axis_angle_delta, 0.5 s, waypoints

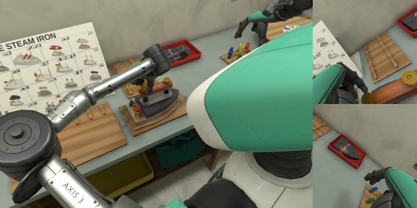R 380 -419 242, 1 -1 -100, 98 -20 1, 96, tips 15 -12 123, 24 106 124, 6 106 125, -10 40 66, -21 39 59. L 517 -51 150, 4 -1 -100, -99 10 -4, 19, tips 15 -23 124, 15 -70 125, 6 -44 73, -9 -40 66, -21 -39 58. Base. Camera 73 240 655, 53 -40 -75, -63 -78 -2

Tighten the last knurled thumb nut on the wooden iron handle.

right position: 0.0 0.0 0.0; thumb: 0.1 -0.1 0.0; middle: 0.0 0.0 0.0; ring: 0.0 0.0 0.0; little: 0.0 0.0 0.0
left position: 0.0 0.0 0.0; rotation: 0.01 0.00 1.00 36.7; gripper: 0.0; thumb: 0.0 -0.6 -0.1; index: 0.0 0.6 -0.1; middle: 0.0 0.0 0.0; ring: 0.0 -0.1 0.0; little: 0.0 0.0 0.1
base: 0.0 0.0 0.0
